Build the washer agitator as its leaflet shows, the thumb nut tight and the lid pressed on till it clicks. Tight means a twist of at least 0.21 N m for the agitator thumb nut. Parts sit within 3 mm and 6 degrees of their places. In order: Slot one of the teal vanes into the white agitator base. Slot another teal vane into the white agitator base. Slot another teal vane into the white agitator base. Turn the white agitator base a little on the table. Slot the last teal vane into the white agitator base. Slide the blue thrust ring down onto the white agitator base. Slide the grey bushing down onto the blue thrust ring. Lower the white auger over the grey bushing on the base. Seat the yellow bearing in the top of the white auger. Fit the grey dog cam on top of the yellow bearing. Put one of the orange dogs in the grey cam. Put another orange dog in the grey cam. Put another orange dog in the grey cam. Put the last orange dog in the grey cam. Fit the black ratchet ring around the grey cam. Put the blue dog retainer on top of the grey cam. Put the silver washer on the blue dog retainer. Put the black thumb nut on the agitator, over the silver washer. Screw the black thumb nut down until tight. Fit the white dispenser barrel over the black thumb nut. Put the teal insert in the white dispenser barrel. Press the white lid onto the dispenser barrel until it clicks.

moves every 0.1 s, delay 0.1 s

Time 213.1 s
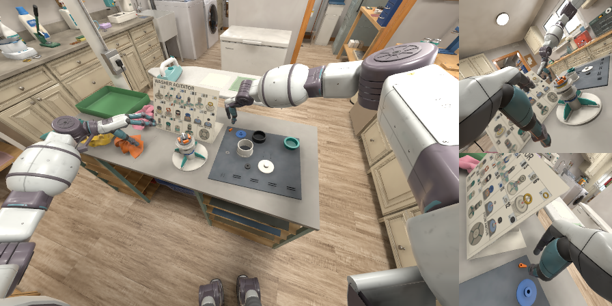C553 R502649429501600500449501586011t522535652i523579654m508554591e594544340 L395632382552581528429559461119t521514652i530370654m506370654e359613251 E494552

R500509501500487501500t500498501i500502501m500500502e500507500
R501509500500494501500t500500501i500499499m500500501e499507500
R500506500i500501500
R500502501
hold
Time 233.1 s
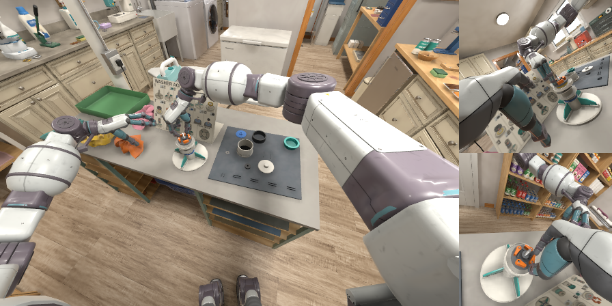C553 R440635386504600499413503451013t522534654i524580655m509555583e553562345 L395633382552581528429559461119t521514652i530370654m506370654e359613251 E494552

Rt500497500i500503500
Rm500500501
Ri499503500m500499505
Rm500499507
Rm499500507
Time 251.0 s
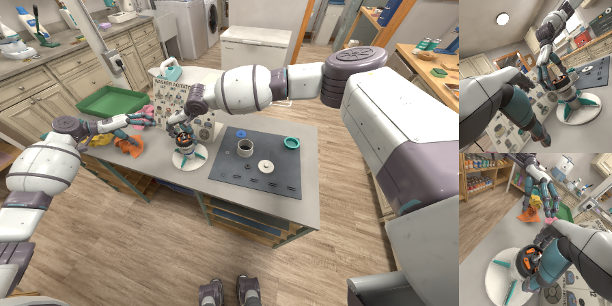C553 R443636380501600501408500540098t522497653i534616655m509616654e574547345 L395633382552581528429559461119t521514652i530370654m506370654e359613251 E494552

R502478502t500504500i500499500m500499500
R510478507t500503500m500499500
R521483514t500502500i500498500m500498500e517488497
R535493523t500503500e525494495
R545502530t500508501i500497501m500497501e531502492
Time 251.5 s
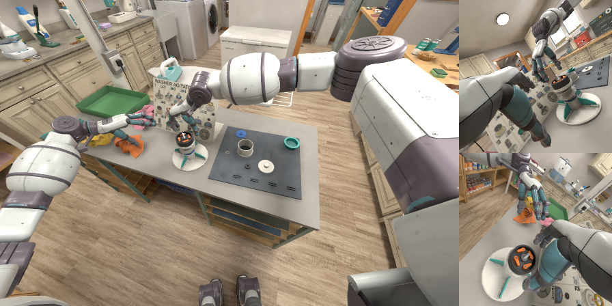C553 R451627386501600501408500540093t522501653i534614654m509615654e581542344 L395632382552581528429559461119t521514652i530370654m506370654e359613251 E494552

R553509533t500504500i500497500m500497500e535509490
R556509532t500505500e536509488
R559510529t500510500i499494500m500494499e537510487
R559508527t500501500i500499500m500498500e536510486
R559510526t499500500i500497500m500497500e532512485
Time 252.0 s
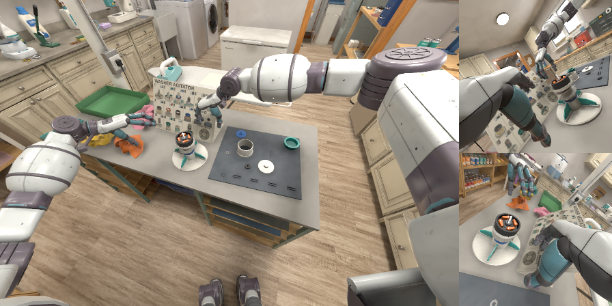C553 R481631402500600501408500540077t522512653i533609655m509609654e600547337 L395632381552581528429559461119t521514652i530370654m506370654e359613250 E494552

R559512527t500502500i500498500m500498501e528513485
R557515529t500501500i500499500m500499500e523514487
R554522529499500500500t500502500i500497500m500496500e517518490
R547525527t500502500i500498500m500498500e510520492
R539526524t500507500i500496500m500496500e505519494
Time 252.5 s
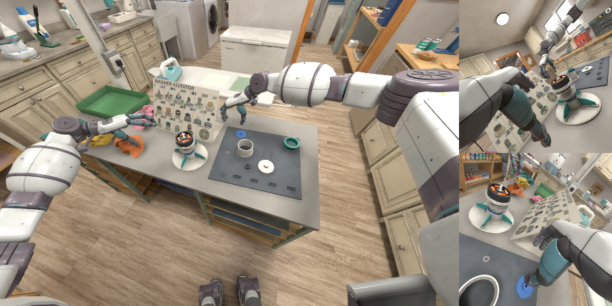C553 R510641417500600500408500540074t522512653i534606655m509606654e611556331 L395632381552581528429559461119t521514652i530370654m506370654e359613250 E494552

R526529516t499500500i500498500m500499500e499518497
R515530508t500498500i500499500
R505519504
R501510501
R500505500
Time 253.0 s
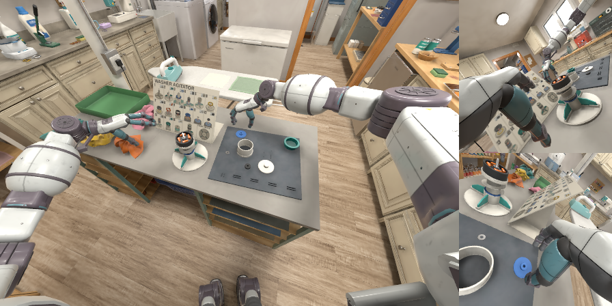C553 R517652421500600500408500540072t521512653i534604655m509604654e610563330 L395632382552581528429559461119t521514652i530370654m506370654e359613250 E494552

hold
hold
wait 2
R499506500
R500512500
R500522499
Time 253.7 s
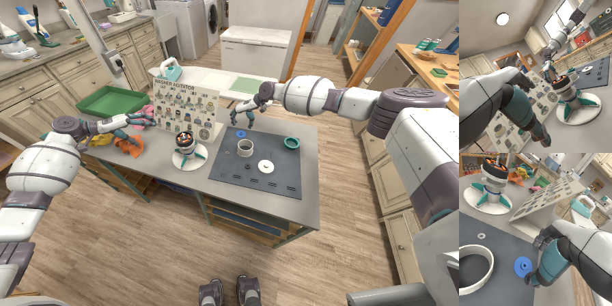C553 R517653422500600500408500540072t521512653i534604655m509604654e610564330 L395632382552581528429559461119t521514652i530370654m506370654e359613251 E494552

R500526500e493513500
R499528500e492513500
R499524501e493512500
R500518499
R500511499
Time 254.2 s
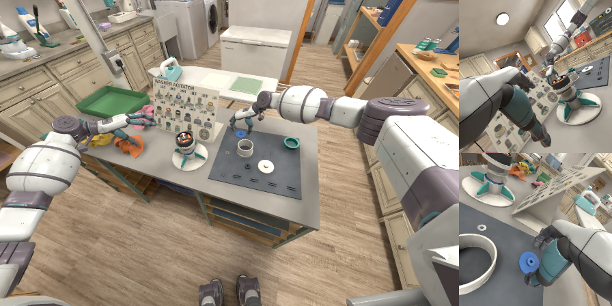C553 R517667421500600500408500540072t521512653i534604655m509604654e606572330 L395633382552581528429559461119t521514652i530370654m506370654e359613251 E494552

R500503501
hold
hold
Rt500501500i500499500m500498500
Rt500505500i500495500m500495500
hold
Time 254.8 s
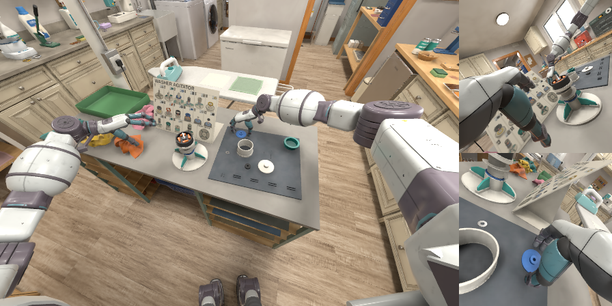C553 R517669421500600500408500540071t521512653i534604655m509604654e605573330 L395633382552581528429559461119t521514652i530370654m506370654e359613251 E494552

Ri500495500m500495500
Rt500504500i500495500m500495500
Rt500504500i500495500m500495500
Ri500495500m500495500
Rt500504500i500495500m500495500
